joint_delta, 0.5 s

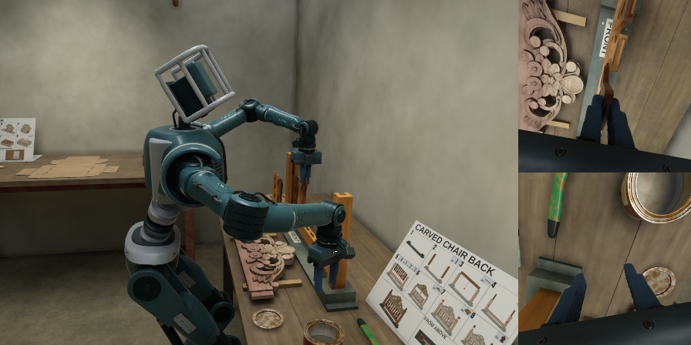R joints 89 75 -102 110 -95 78 97, 400 -370 840, 0 0 -100, -88 -48 0, 50. L joints 116 29 -112 92 -67 81 -34, 486 126 984, 0 0 -100, 100 0 0, 9. Torso joints 343. Base. Camera 30 -1269 1419, 18 95 -27, 98 -19 2

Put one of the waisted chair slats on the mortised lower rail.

L500497487498499487495491 B500500500
